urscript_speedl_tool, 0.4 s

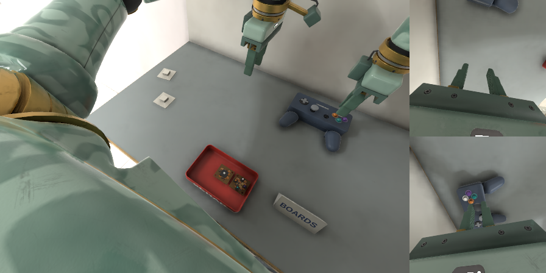R 338 319 278, -2 100 -1, -59 -2 -80, 16. L 130 293 405, 0 100 1, -59 1 -81, 43. Base. Head 42 58. Camera 397, 0 85 53, 100 0 0

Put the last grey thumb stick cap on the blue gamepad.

speedl(in_tool([-0.030, 0.004, 0.031, 0.00, 0.01, -0.02]), a=5) # right
rq_move(254) # right
speedl(in_tool([0.000, 0.000, 0.000, 0.00, 0.00, 0.00]), a=5) # left
rq_move(155) # left
set_base([0.000, 0.000, 0.000])
set_head([0.00, 0.00])
